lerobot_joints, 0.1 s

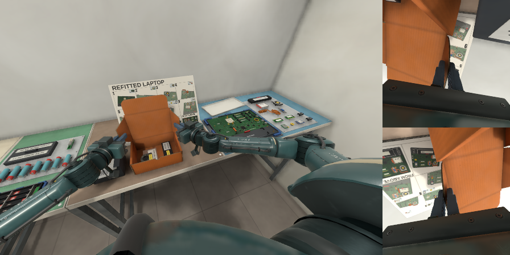R joints 49 49 -74 111 -21 -38 -92, 573 -129 143, 92 36 -18, -37 93 2, 6. L joints 43 44 -64 111 -7 -40 -111, 577 112 142, 90 -36 -25, 36 93 -2, 9. Torso joints 435. Base. Head -20 40. Camera 109 -29 521, 72 -26 -64, -34 -94 0
{"right_j1.pos": 49.2, "right_j2.pos": 49.5, "right_j3.pos": -74.5, "right_j4.pos": 111.0, "right_j5.pos": -21.2, "right_j6.pos": -37.7, "right_j7.pos": -92.2, "right_grip.pos": 6, "left_j1.pos": 43.4, "left_j2.pos": 44.3, "left_j3.pos": -64.1, "left_j4.pos": 110.7, "left_j5.pos": -6.9, "left_j6.pos": -39.9, "left_j7.pos": -110.6, "left_grip.pos": 8, "t1.pos": 435.3, "forward.pos": 0.0, "left.pos": 0.0, "turn_left.pos": 0.0, "pan.pos": -20.1, "tilt.pos": 40.0}

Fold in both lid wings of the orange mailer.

{"right_j1.pos": 55.8, "right_j2.pos": 47.0, "right_j3.pos": -78.1, "right_j4.pos": 113.8, "right_j5.pos": -5.7, "right_j6.pos": -50.5, "right_j7.pos": -100.1, "right_grip.pos": 7, "left_j1.pos": 47.7, "left_j2.pos": 41.2, "left_j3.pos": -66.0, "left_j4.pos": 112.3, "left_j5.pos": 0.8, "left_j6.pos": -53.0, "left_j7.pos": -113.5, "left_grip.pos": 8, "t1.pos": 435.2, "forward.pos": 0.1, "left.pos": -0.2, "turn_left.pos": 0.0, "pan.pos": -20.1, "tilt.pos": 40.0}
